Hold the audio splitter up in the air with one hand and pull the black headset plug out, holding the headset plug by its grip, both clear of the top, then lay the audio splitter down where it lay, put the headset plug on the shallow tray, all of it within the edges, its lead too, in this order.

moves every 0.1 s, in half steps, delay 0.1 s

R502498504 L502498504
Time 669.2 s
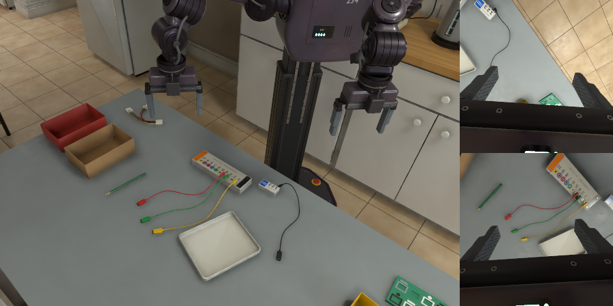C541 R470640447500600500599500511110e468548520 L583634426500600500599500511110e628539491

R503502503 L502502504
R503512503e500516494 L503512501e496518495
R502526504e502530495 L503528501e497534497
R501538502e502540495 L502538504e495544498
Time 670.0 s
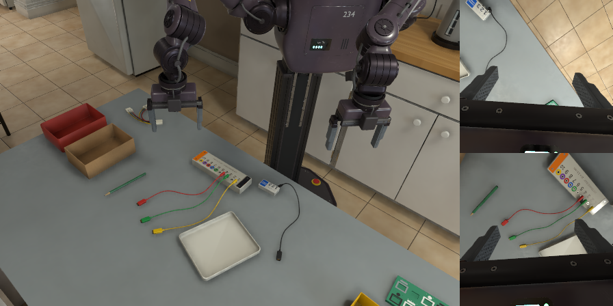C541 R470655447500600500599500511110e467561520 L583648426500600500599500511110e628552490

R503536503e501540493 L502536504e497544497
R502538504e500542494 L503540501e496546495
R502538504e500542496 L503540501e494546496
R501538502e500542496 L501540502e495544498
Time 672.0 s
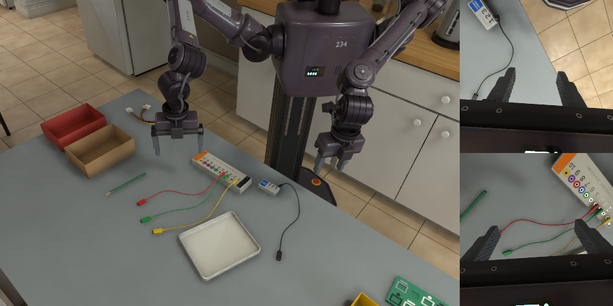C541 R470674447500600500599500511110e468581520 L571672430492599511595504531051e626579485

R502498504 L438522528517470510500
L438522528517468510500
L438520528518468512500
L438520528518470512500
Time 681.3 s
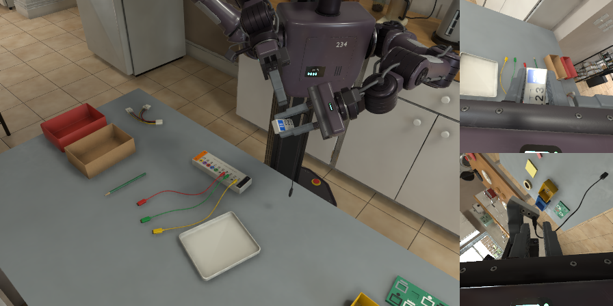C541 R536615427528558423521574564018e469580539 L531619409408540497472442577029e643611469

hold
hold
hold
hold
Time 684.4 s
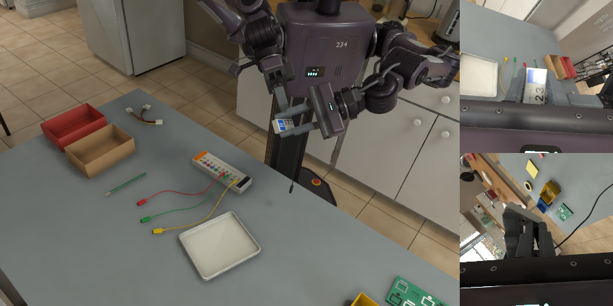C541 R538620419527558423521575563006e471576531 L531619410408540498473442577029e643611469

R496486521
R494480528
R494476533
R494480528
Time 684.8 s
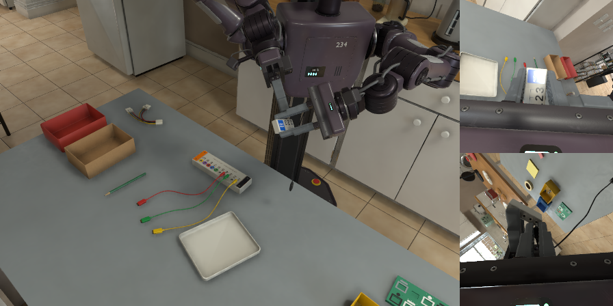C541 R537617423527557423521575563006e470578535 L531619409408540497472442577029e643611469

R496484521
hold
hold
hold
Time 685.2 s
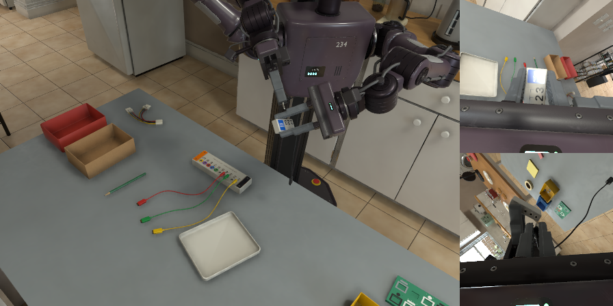C541 R536614426527558423521575563006e469580538 L531619409408540497472442577029e643611469

R502498504
hold
hold
hold
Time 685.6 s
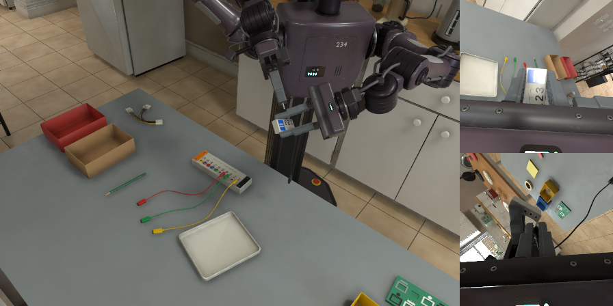C541 R535614426527558423521575563006e469580538 L531619409408540497472442577029e643611469

hold
hold
hold
hold
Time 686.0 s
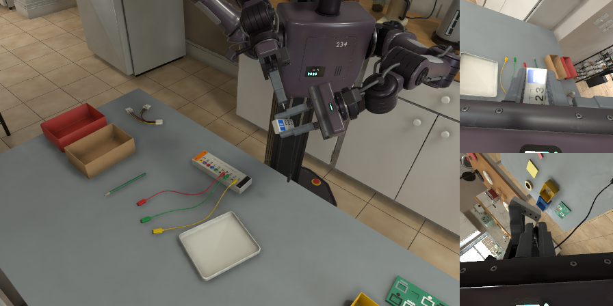C541 R535615426527558423521575563006e469580538 L531619409408540497472442577029e643611469

hold
hold
hold
hold
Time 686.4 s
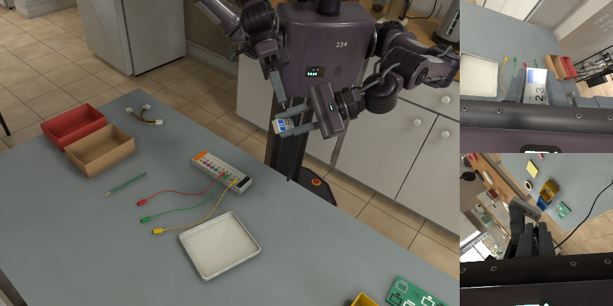C541 R535615426527558423521575563006e469580538 L531619409408540497472442577029e643611469

hold
hold
hold
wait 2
L502510510497506497500
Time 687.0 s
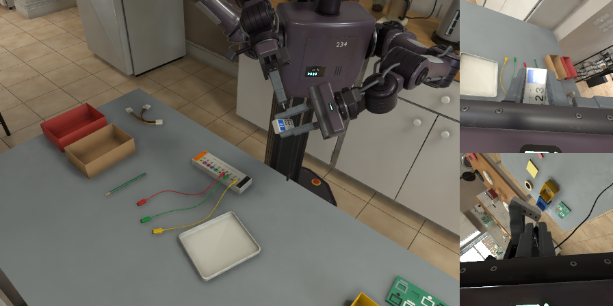C541 R535615426527558423521575563006e469580538 L531619409408540497472442577029e643611469

L502526516491512495500
L502544525488518492500
L503558533485524491500
L504564537483528490500
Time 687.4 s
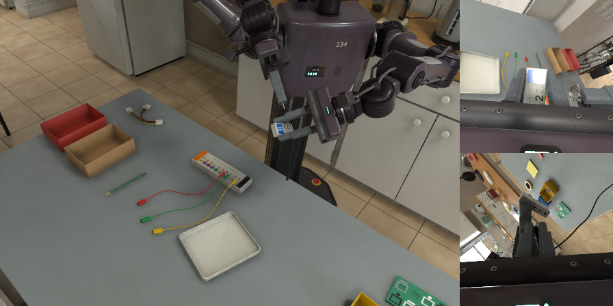C541 R535615426527558423521575563006e469580538 L531624412410543502477447582029e643611469

L504566537480528489500
L504566537480530489500
L504568537482530488500
L504568537482528488500
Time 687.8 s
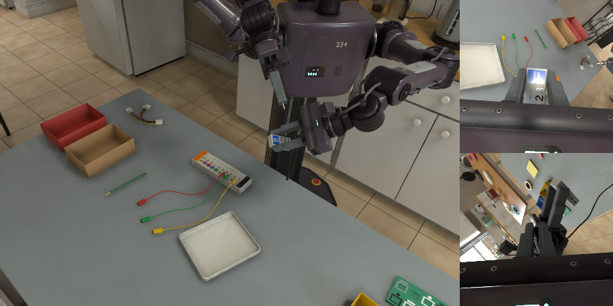C541 R536615426527558423521575563006e469580538 L532639420416552515492461592029e642612469

L504568537482528488500
L506566534482528488500
L504568535480530489500
L506568534480530489500
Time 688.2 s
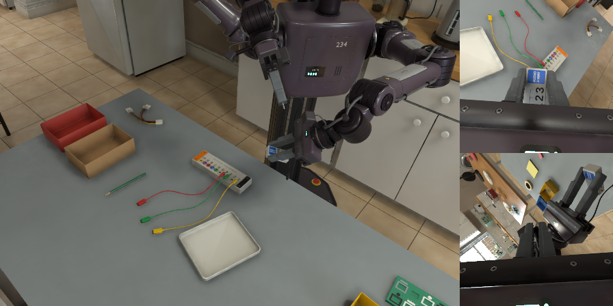C541 R535615426527558423521575563006e469580538 L532655427425562524510474596029e639611469

L506566534482528488500
L506566534482528488500
L506568534482528488500
L507568534480528489500
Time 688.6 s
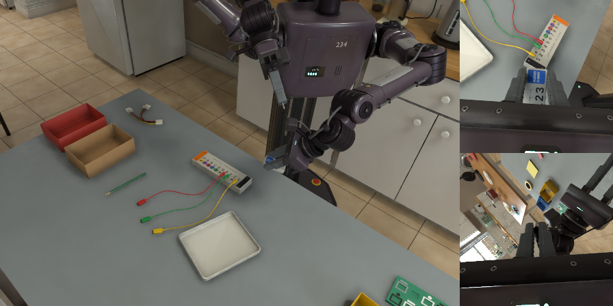C541 R535615426527558423521575563006e469580538 L533670434438572530530486594029e634610469

L507566532480528489500
L507566532482528488500e462510503
R501498502 L505568533483528490500e463510504
R495500498501500502500 L504566526485524491500e467514503
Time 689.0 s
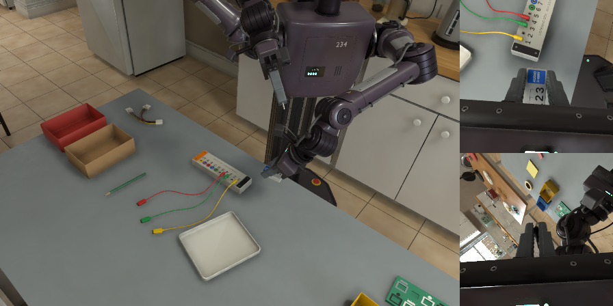C541 R535614426527558423521575563006e469580538 L534685441451581532549496587029e627610470

R484502492503498503500 L506562519488516492500e471516503
R469504482505498507500 L505554511492508497500
R455508475508498508500 L502542506497504499500
R443510467508496510500e505490485 L501526502
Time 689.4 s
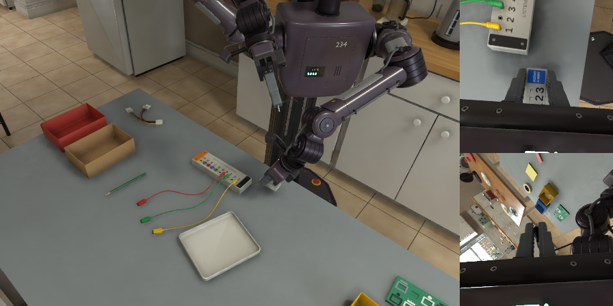C541 R531615424526560425519574565006e469580537 L534699445460586530560500580029e622613470

R432512461509496511500 L501512502500500500523
R428512461510496513500 L503504501
R428514461512496514500
R429512460512496513500
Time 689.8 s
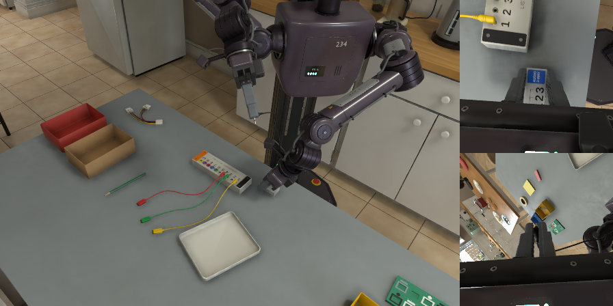C541 R515619414523569431509569572006e471577532 L534703445460586531561500580040e621615470

R429514458510496513500
R427512459510496513500
R428510461510496513500e513494447
R429512460510496513500
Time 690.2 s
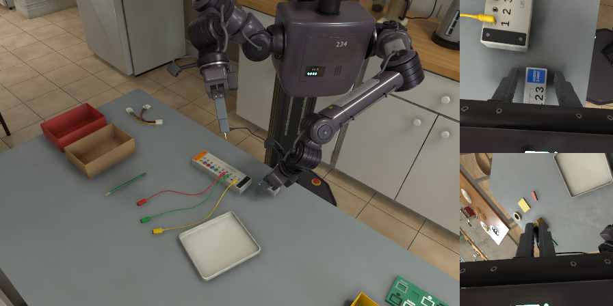C541 R498622404518577438500563578006e474574523 L534703445460586531561500580052e621615470

R428514461510496513500e517496437
R428512461510496513500e518498434
R430510462512498513500e524500432
R438508465509498511500e522506433
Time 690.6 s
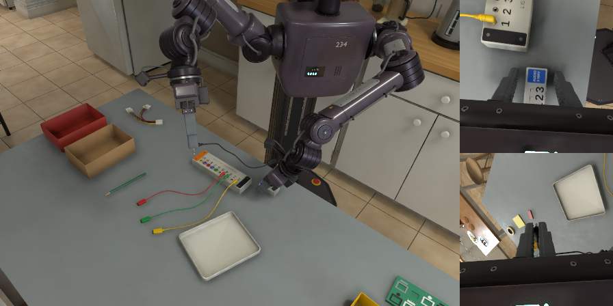C541 R484625396513582445492557582006e477573513 L534703445460586530561500580052e621615470

R449508471506496510500e519510440
R465506482505498507500
R478500489502500504500
R490498497501500502500
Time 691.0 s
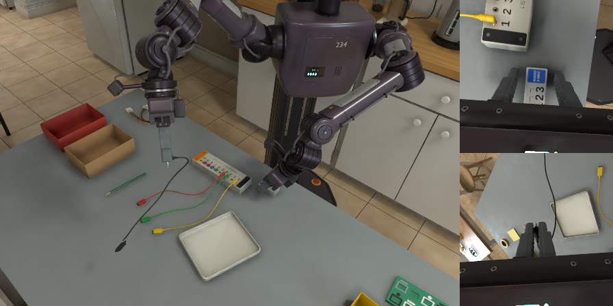C541 R472627389509586450487550585006e481574502 L534703445460586531561500580052e622615470

hold
hold
hold
hold
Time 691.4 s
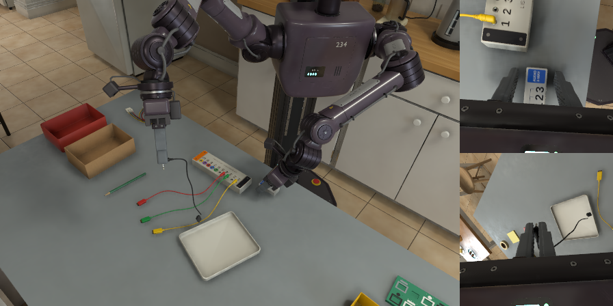C541 R471627388508587451486550586006e482574501 L534703445460586530561500580052e621615470

hold
hold
hold
hold
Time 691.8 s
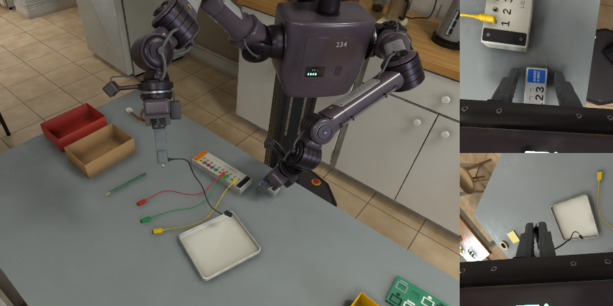C541 R471627388508587451486550586006e482574501 L534703445460586530561500580052e621615470

hold
hold
hold
hold
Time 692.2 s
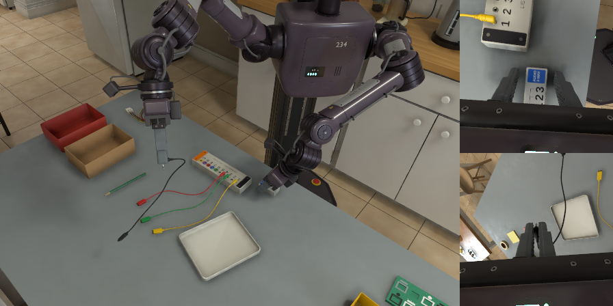C541 R471627388508587451486550586006e482574501 L534703445460586530561500580052e621615470

hold
hold
hold
hold
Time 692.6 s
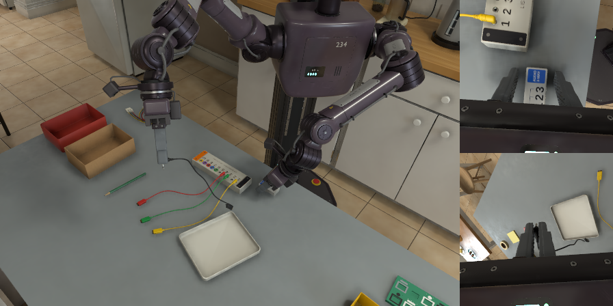C541 R471627388508587451486550586006e482574501 L534703445460586530561500580052e621615470

hold
hold
hold
hold
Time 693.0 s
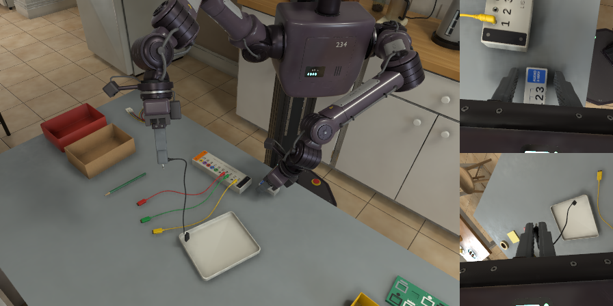C541 R471627388508587451486550586006e482574501 L534703445460586530561500580052e621615470

hold
hold
hold
hold
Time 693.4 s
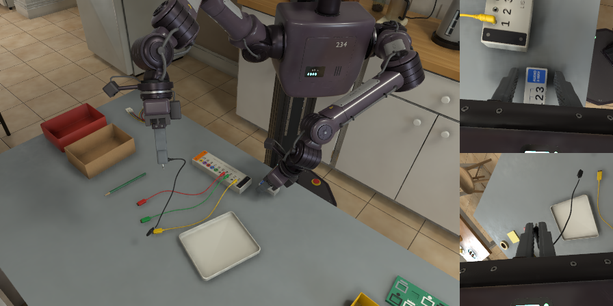C541 R471627388508587451486550586006e482574501 L534703445460586530561500580052e621615470

hold
hold
hold
hold
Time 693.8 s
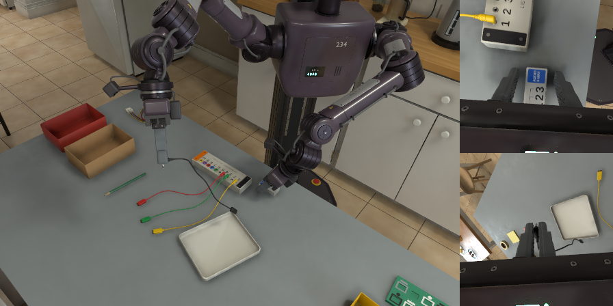C541 R471627388508587451486550586006e482574501 L534703445460586530561500580052e621615470

hold
hold
hold
hold
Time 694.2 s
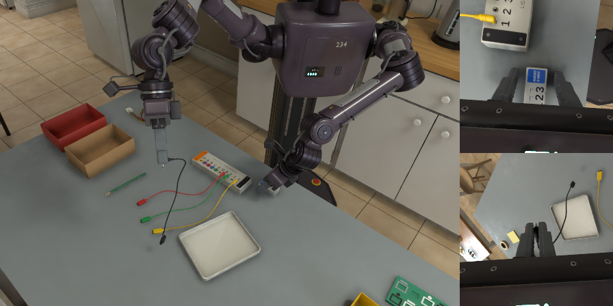C541 R471627388508587451486550586006e482574501 L534703445460586530561500580052e621615470

hold
hold
hold
hold
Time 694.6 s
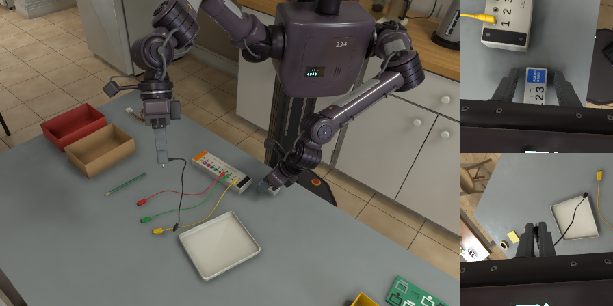C541 R471627388508587451486550586006e482574501 L534703445460586530561500580052e621615470

hold
hold
hold
hold
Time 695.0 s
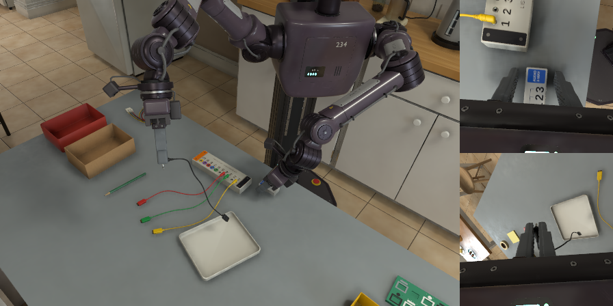C541 R471627388508587451486550586006e482574501 L534703445460586530561500580052e621615470

hold
hold
hold
hold
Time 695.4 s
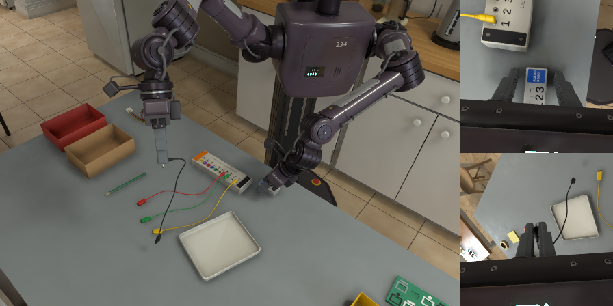C541 R471627388508587451486550586006e482574501 L534703445460586530561500580052e621615470

hold
hold
hold
hold
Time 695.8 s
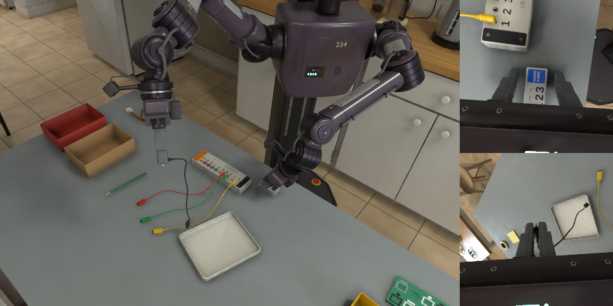C541 R471627388508587451486550586006e482574501 L534703445460586530561500580052e621615470

hold
hold
hold
hold
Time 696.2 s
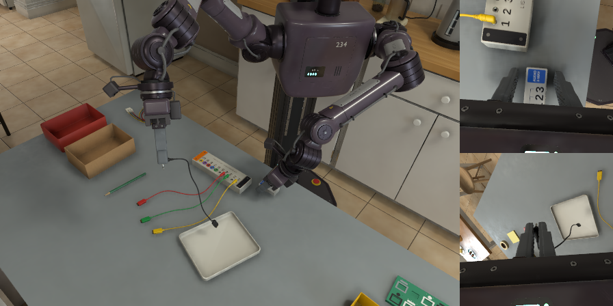C541 R471627388508587451486550586006e482574501 L534703445460586530561500580052e621615470

hold
hold
hold
hold
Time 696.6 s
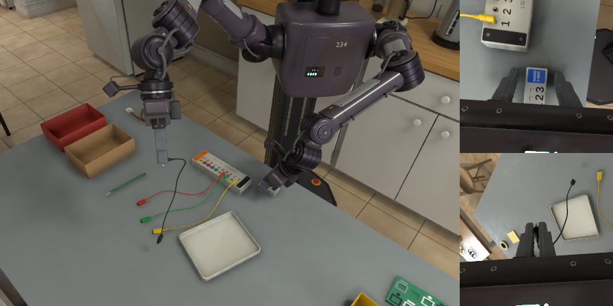C541 R471627388508587451486550586006e482574501 L534703445460586530561500580052e621615470

hold
hold
hold
hold
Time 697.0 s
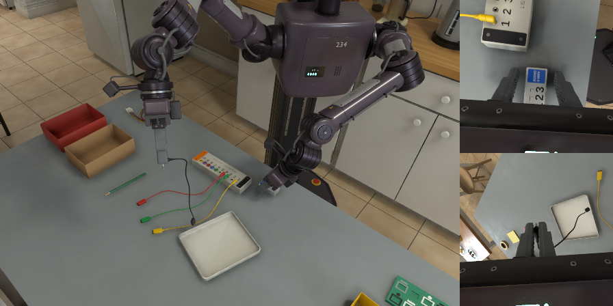C541 R471627388508587451486550586006e482574501 L534703445460586530561500580052e621615470

hold
hold
hold
hold
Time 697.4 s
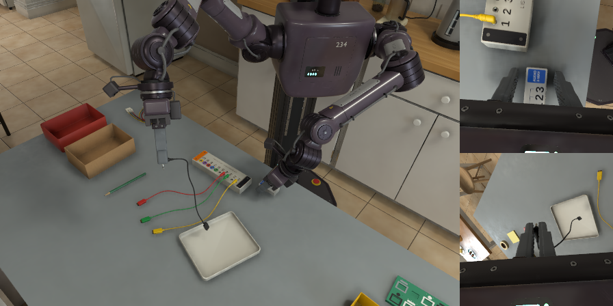C541 R471627388508587451486550586006e482574501 L534703445460586530561500580052e621615470

hold
hold
hold
hold
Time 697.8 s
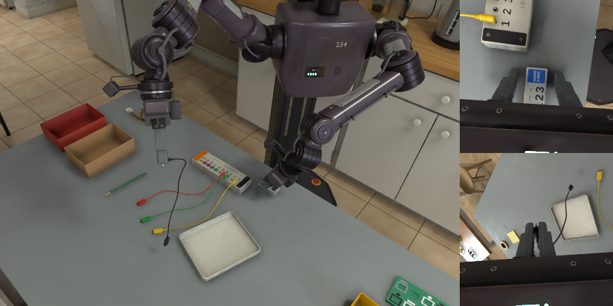C541 R471627388508587451486550586006e482574501 L534703445460586530561500580052e621615470

hold
hold
hold
hold
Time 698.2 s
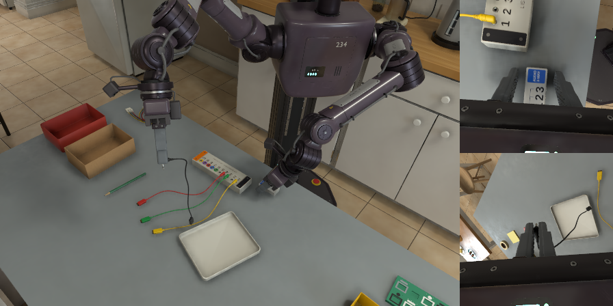C541 R471627388508587451486550586006e482574501 L534703445460586530561500580052e621615470

hold
hold
hold
hold
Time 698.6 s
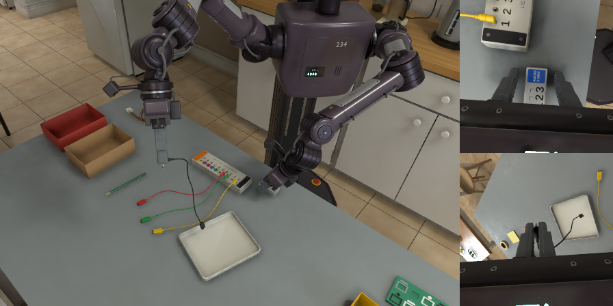C541 R471627388508587451486550586006e482574501 L534703445460586530561500580052e621615470

hold
hold
hold
hold
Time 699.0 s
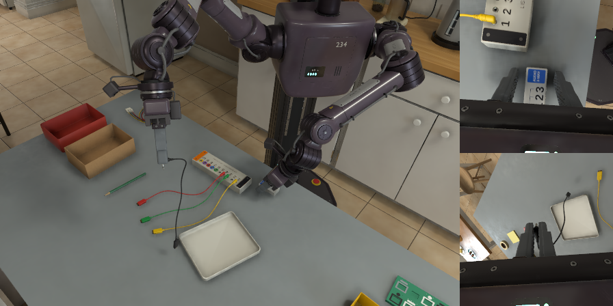C541 R471627388508587451486550586006e482574501 L534703445460586530561500580052e621615470

hold
hold
hold
hold
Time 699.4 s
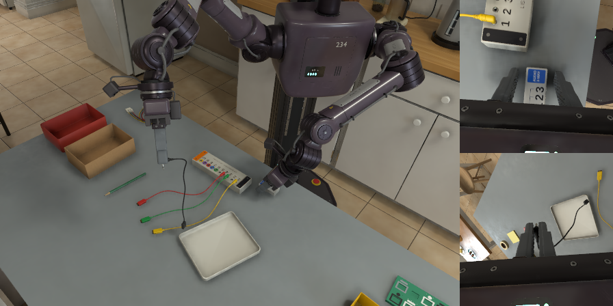C541 R471627388508587451486550586006e482574501 L534703445460586530561500580052e621615470

hold
hold
hold
hold
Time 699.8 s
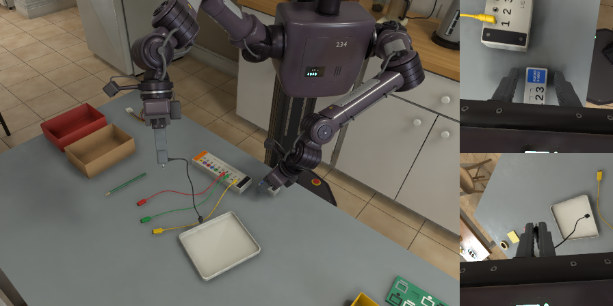C541 R471627388508587451486550586006e482574501 L534703445460586530561500580052e621615470

hold
hold
hold
hold
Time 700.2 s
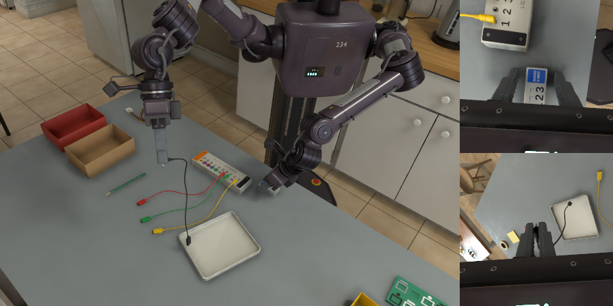C541 R471627388508587451486550586006e482574501 L534703445460586530561500580052e621615470

hold
hold
hold
hold
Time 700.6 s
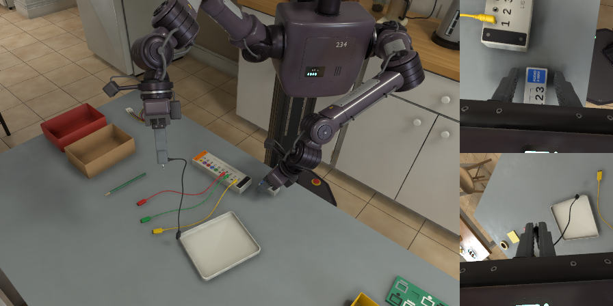C541 R471627388508587451486550586006e482574501 L534703445460586530561500580052e621615470

hold
hold
hold
hold
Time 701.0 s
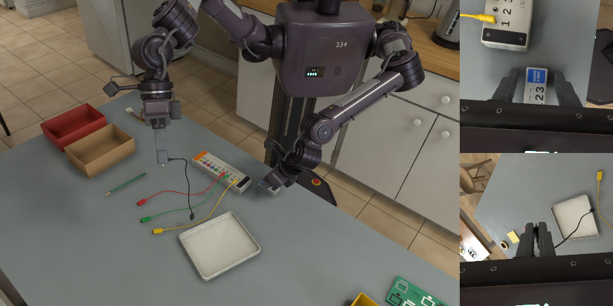C541 R471627388508587451486550586006e482574501 L534703445460586530561500580052e621615470

hold
hold
hold
hold
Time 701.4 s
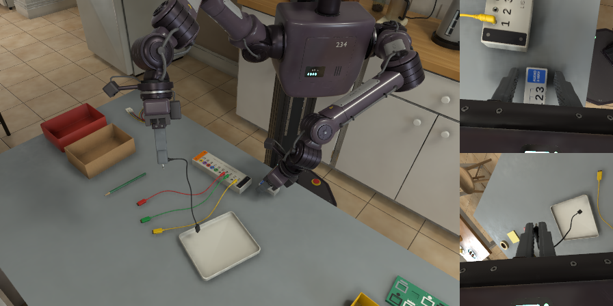C541 R471627388508587451486550586006e482574501 L534703445460586530561500580052e621615470

hold
hold
hold
hold
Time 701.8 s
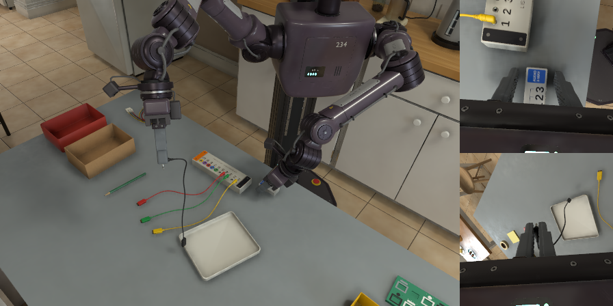C541 R471627388508587451486550586006e482574501 L534703445460586530561500580052e621615470

hold
hold
hold
hold
